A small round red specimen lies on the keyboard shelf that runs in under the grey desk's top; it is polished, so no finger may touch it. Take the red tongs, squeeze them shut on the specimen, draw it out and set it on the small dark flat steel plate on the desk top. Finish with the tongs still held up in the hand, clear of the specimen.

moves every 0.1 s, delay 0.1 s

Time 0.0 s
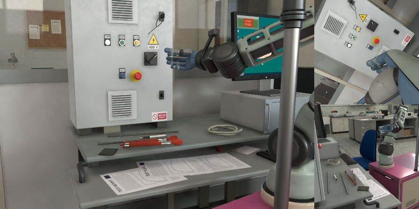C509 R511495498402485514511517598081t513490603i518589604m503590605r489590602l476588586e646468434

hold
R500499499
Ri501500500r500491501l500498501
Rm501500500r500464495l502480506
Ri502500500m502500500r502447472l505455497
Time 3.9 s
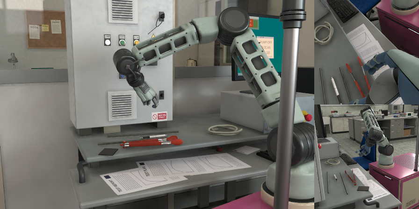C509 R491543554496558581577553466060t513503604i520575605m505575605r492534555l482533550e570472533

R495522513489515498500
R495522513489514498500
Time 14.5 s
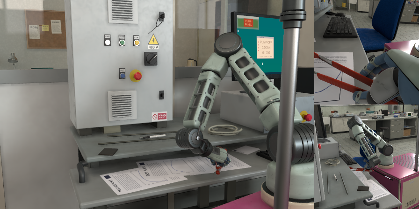C509 R567607547517581556598490483025t513519605i520557605m505556605r492535550l482534545e577491563

R515504547500496506500e541492505
R512505544500494506500e535495505
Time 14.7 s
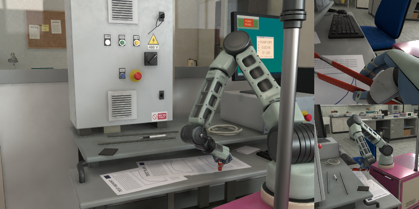C509 R571609557514582556599495484025t513519605i520557605m505556605r492535550l482534545e587489565

R509505538500495505500e528498504
R506504531500496503500e519501504
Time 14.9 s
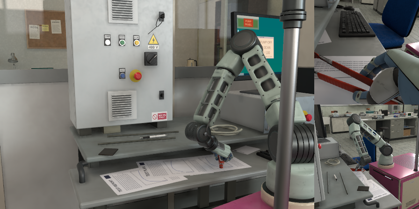C509 R573610567508583556599499488025t513519605i520557605m505556605r492535550l482534545e595488566

R505503525
R503502519
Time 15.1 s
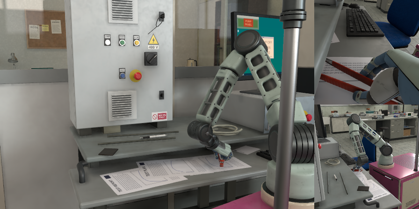C509 R574611573505583555600500490025t513519605i520557605m505556605r492535550l482534545e600488567

R503501514
R502500509
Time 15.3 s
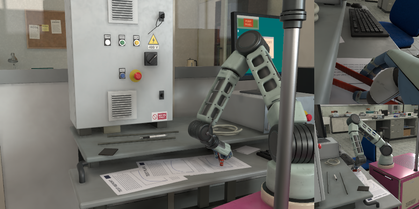C509 R575612578505583555600500490025t513519605i520557605m505556605r492535550l482534545e602488568

R501499505
R500499502
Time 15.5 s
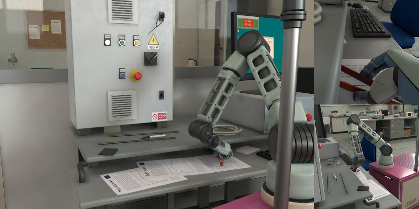C509 R575612579505583556600500491025t513519605i520557605m505556605r492535550l482534545e603488568

hold
hold
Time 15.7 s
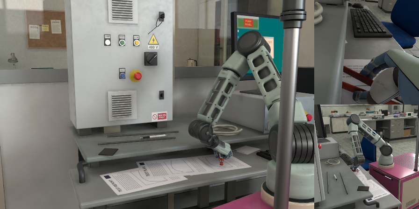C509 R575612580505583556600500491025t513519605i520557605m505556605r492535550l482534545e603488568

hold
Rt501512497i500494499m499496499
Rt502519495i499491498m499493498r500500499l500501499
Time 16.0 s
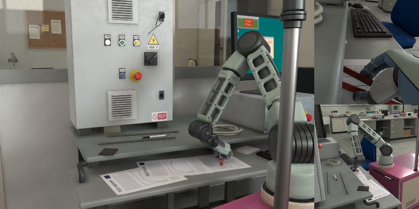C509 R575612580505583556600500491025t513519605i520557605m505556605r492535550l482534545e603489568

Rt502520494i499490497m500492497r500501498
Rt502519494i499489497m500491497l500501498
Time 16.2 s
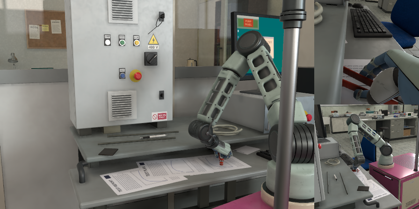C509 R575612580505583556600500491020t513522604i520556605m505554605r492535549l482534545e603489568

hold
Rr500500499
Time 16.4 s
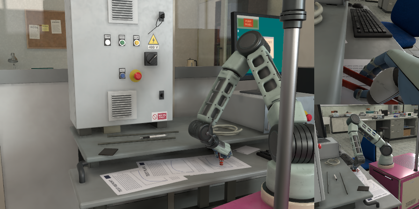C509 R575612580505583556600500491020t514522604i520555605m505553605r492536548l482535543e603489568

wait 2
R500498498502500500500
R500496495503500500500
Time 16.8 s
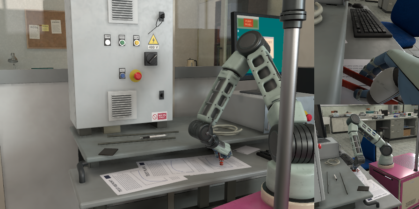C509 R575612580505583556600500491020t514522604i520555605m505553605r492536547l482535543e603489568

R498493486504503499500
R497490475504506498500e486498496
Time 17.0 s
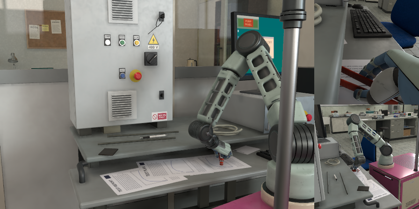C509 R575612579505582557600500491020t513522604i520555605m505553605r492536547l482535543e602488567

R498490462501509498500e485498496
R499491453498512497500e484498495
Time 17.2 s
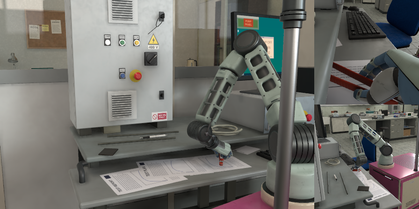C509 R575610576508580559599500487020t514522604i520555605m505553605r492536547l482535543e599488567

R497489450497512497500e481497493
R494487452497509497500e480496490
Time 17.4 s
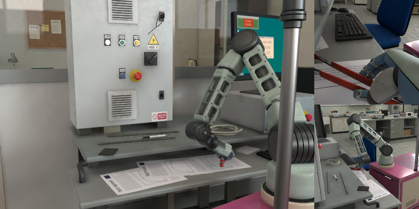C509 R575608564515581557597497478020t514522604i520555605m505553605r492536547l482535543e596487565

R486483456e478493486
R479479460500499498500e476490481
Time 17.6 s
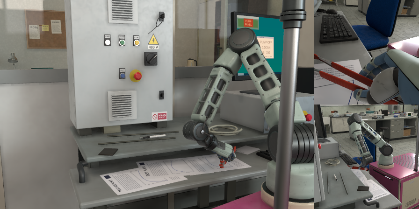C509 R574605553521582554596495471020t514522604i520555605m505553605r492536547l482535543e591486563

R474476463501493499500e475488477
R470475465502489500500e475487475
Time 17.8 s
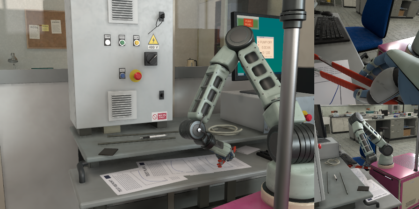C509 R569601544522581554596493471020t514522604i520555605m505553605r492536547l482535543e586484559

R467476467502487501500e475489474
R465477470502485501500e476491475
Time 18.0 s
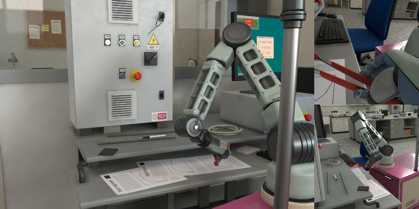C509 R562596537517581556598494480020t514522604i520555605m505553605r492536547l482535543e581481554

R462480475502483501500e476495479
R459483479501482501500e477499483
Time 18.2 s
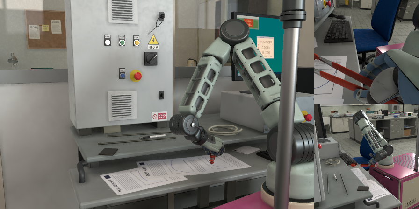C509 R554591530510580559599495491020t514522604i520555605m505553605r492536547l482535543e576479548

R457487483501483501500e478503488
R454488487500482501500e478505491
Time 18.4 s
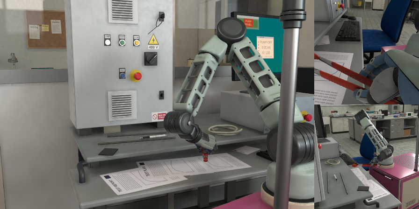C509 R545587526501580560600495504020t514522604i520555605m505553605r492536547l482535543e571478544

R454490490500482501500e481506494
R454492491500482502500e481508495
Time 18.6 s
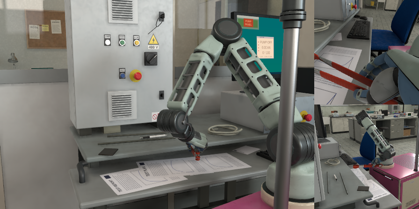C509 R534585523492580560598496518020t514522604i520555605m505553605r492536547l482535543e566479543

R454492492499482501500t500519494m500493497e483506494
R453492493499482501500e487497482
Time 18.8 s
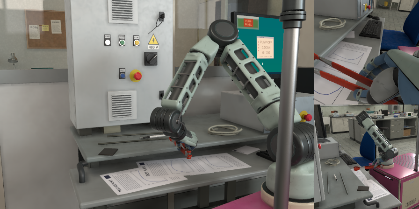C509 R524583521483580558595497531020t514522604i520555605m505553605r492536547l482535543e562481542

R453492493500482501500e488496482
R454491493500482501500e488502491
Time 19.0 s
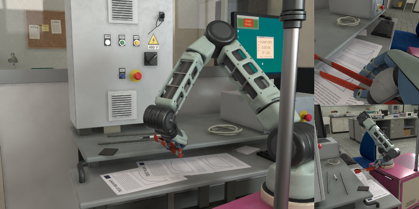C509 R513582519476581554590498544020t513522604i520555605m505553605r492536547l482535543e559481539

R454491493499481501500e489506498
R455491493499482501500e490507499
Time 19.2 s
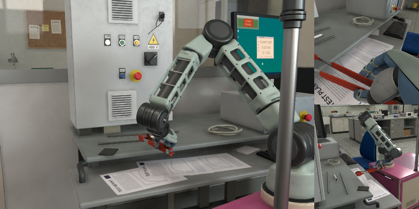C509 R502580518468581550583499555020t513522604i520555605m505553605r492536547l482535543e556482536

R458496496499484501500e488509501
R462501499499486501500e488511503
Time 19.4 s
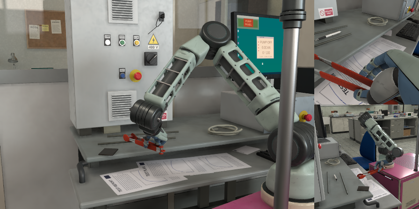C509 R492579516462581544575499566020t513522604i520555605m505553605r492536547l482535543e553483536

R474505502500491501500e490510504
R487507503500496501500
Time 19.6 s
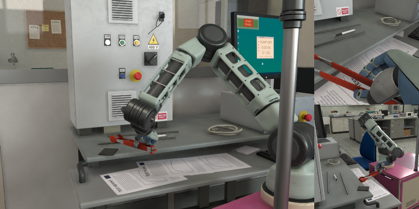C509 R483579516457582538567500574020t513522604i520555605m505553605r492536547l482535543e550486537

R496504502
hold
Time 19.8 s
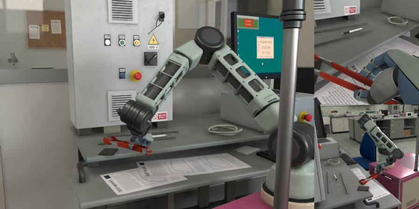C509 R479581517456582537565501576020t513522604i520555605m505553605r492536547l482535543e549488538

R501499500501500501500
hold
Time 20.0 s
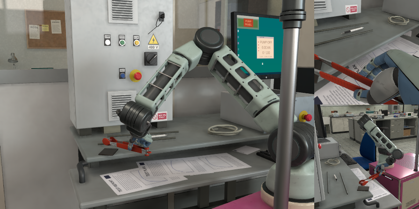C509 R479581517456582537565501576020t513522604i520555605m505553605r492536547l482535543e549488538

hold
R501501499
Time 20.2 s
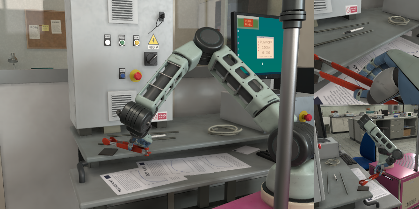C509 R479582517455581537564501576020t513522604i520555605m505553605r492536547l482535543e548488538

R501505499
R500510499500500500500
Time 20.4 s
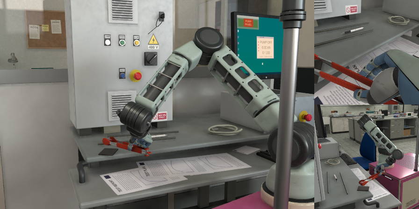C509 R479582517455581537565501576020t513522604i520555605m505553605r492536547l482535543e548488538

R500512499
R500511499500500500500
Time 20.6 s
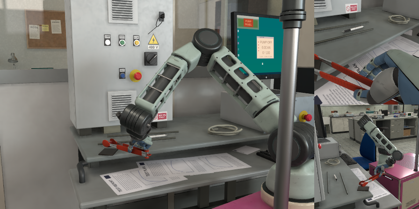C509 R479584517455582537564501576020t513522604i520555605m505553605r492536547l482535543e547490538

R501509499
R501506499
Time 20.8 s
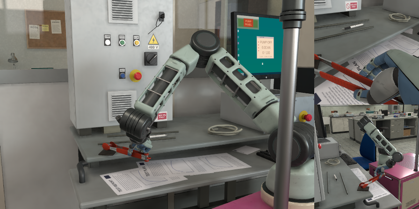C509 R479587517456582537565501576020t513522604i520555605m505553605r492536547l482535543e545491539

R501502499
hold
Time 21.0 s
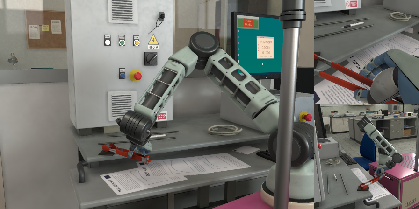C509 R479589517456582537564501576020t513522604i520555605m505553605r492536547l482535543e544492539

hold
Rt501517495i499492498m500493498
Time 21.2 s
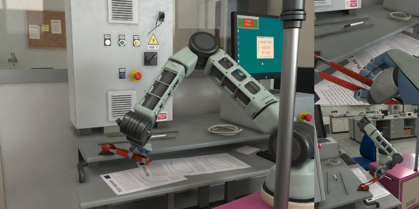C509 R479589517456582537564501576020t513522604i521555605m505554605r492536547l482535543e544492539

Rt501513496i499494498m500495498
Rt501510498i499495499m500497499
Rt501508498i499496499
Rt501506498i499497499m500498499
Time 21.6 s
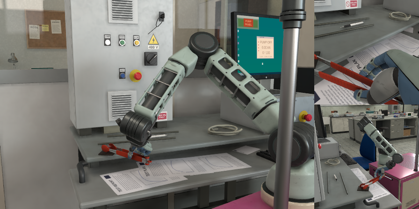C509 R479589517456582537564501576021t513521604i520555605m506554605r492536547l482535543e544492539

Rt501505499m500499500r500500501l500499501
Rt500505499i500498499r500499502l500499502
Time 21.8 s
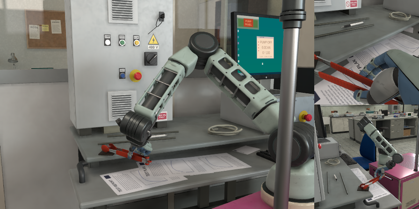C509 R479589517456582537564501576022t513521604i520556605m506554605r492536547l482535543e544492539

Rt500504500i500498500r500499503
Rl501499502
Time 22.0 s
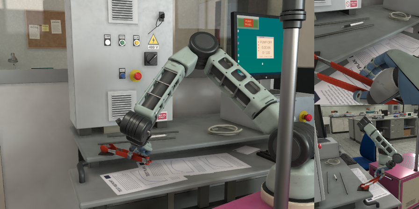C509 R479589517456582537564501576024t513519604i520557605m506555606r492535549l482534544e544492539

Rt501505499m500499499r500500502l501499502
Rt501505499r500500502
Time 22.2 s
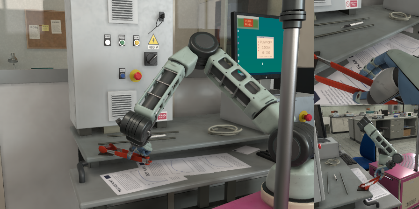C509 R479589517456582537564501576026t512518605i520557606m506556606r492535550l482533546e544492539

Rl500500502
Rr500499502
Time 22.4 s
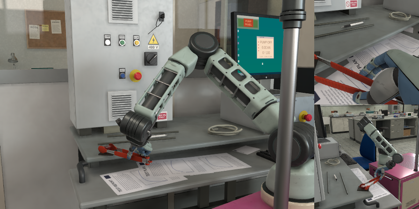C509 R479589517456582537564501576027t512517605i520557606m506556606r492535552l482533546e544492539

hold
hold
R502497498t502508499m499497499
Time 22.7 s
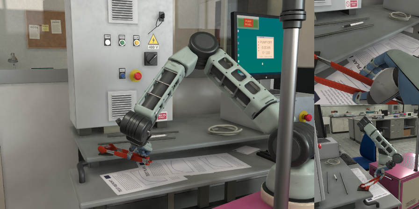C509 R479589517456582537564501576027t512517605i520557606m506556606r492534553l482533548e544492539

R505495496t502509499i499496499m499496499r500501499l500500499e502499501
R509490492r500501498
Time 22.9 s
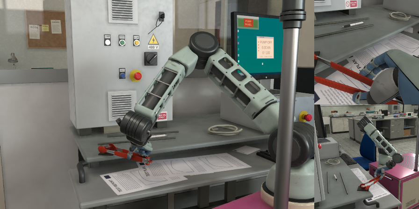C509 R479589516456582537564501576027t513517605i520557606m505556606r492534553l482533548e544492539

R512485489i499495499
R516479485i500495499l500501499
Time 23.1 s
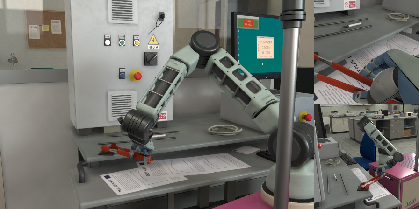C509 R481587514455582537564501577025t513519605i520557606m505555606r492535552l482533547e545491539

R519474482
R521470480e519479489
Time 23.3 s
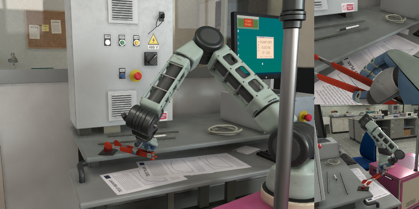C509 R485582511455582537564501577025t513519605i520557606m505555606r492535551l482534546e548487536

R521471481
R516477485
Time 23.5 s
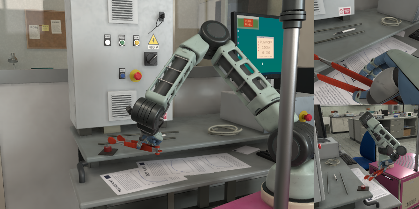C509 R490575507455582537564501576024t513519605i520557606m505555606r492535551l482534546e552482534

R511484490
R506492495
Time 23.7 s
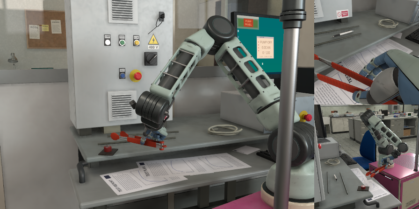C509 R492571504455582537564501577024t513519605i520557606m505555606r492535551l482534546e556478531

R502497498
hold
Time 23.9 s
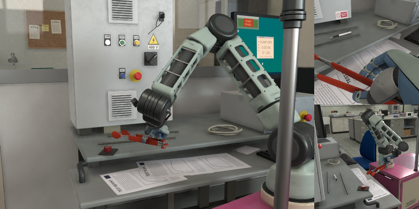C509 R493570503455582537564501577024t513519605i520557606m505555606r492535551l482534546e557477530

hold
hold
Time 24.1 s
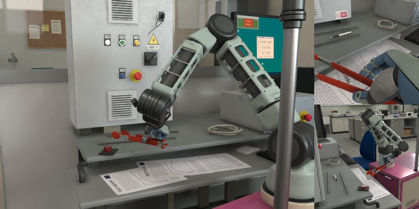C509 R493570503456582537564501576024t513519605i520557606m505555606r492535551l482534546e557477530

hold
hold
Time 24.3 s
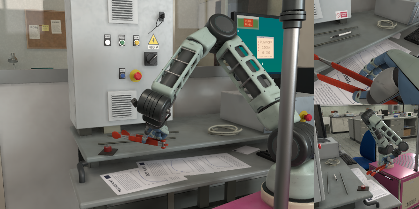C509 R493570503456582537564501576024t513519605i520557606m505555606r492535551l482534546e557477530

hold
hold
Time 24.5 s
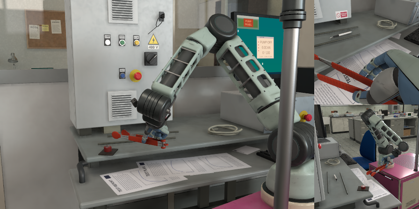C509 R493570503456582537564501576024t513519605i520557606m505555606r492535551l482534546e557477530

hold
hold
hold
hold
hold
hold
hold
hold
Rt500508498r499500499
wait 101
Rt499507499m501498499
hold
hold
hold
hold
hold
hold
hold
Rt501508499i499496499
hold
hold
hold
hold
hold
hold
hold
hold
hold
hold
Rt502507498
done
